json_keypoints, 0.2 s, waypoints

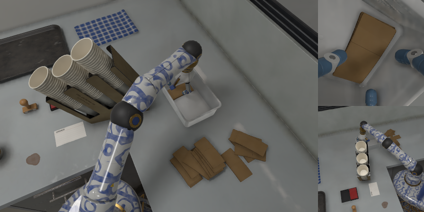R 691 -71 49, 13 15 -98, 67 72 20, 74, tips 0 -45 146, 39 23 147, -39 23 147. Base. Camera 114 -208 831, 48 20 -86, 35 -94 -3
{"arm": {"points": [675.2, -89.7, 166.8, 659.3, -105.2, 39.8, 721.8, -37.5, 58.5], "thumb": [0.0, -45.0, 146.1], "index": [39.0, 22.7, 146.9], "middle": [-38.9, 22.8, 146.9]}, "base": [0.0, 0.0, 0.000]}

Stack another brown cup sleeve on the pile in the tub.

{"arm": {"points": [663.2, -96.7, 213.2, 650.2, -112.7, 86.0, 713.4, -46.1, 105.8], "thumb": [0.0, -45.1, 146.1], "index": [38.6, 22.6, 146.9], "middle": [-39.3, 22.7, 146.3]}}
